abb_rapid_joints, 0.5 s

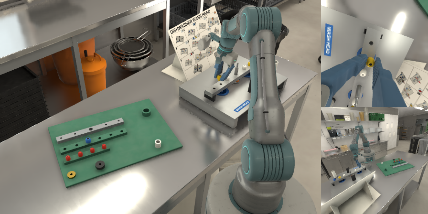R joints 23 40 84 7 50 43, 636 -235 157, 11 5 -99, 93 33 12, 20. Torso joints 278. Base. Camera -420 552 1041, 70 -32 -64, -42 -91 1
MoveAbsJ [23.1,40.5,84.2,6.6,50.4,43.2], vmax, fine, tool0;
g_MoveTo 20.0;
Set_torso [277.6];
Set_base [0.0,0.0,0.0];

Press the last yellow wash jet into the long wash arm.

MoveAbsJ [25.4,42.5,82.0,6.9,50.4,40.8], vmax, fine, tool0;
g_MoveTo 0.0;
Set_base [0.0,0.1,0.0];
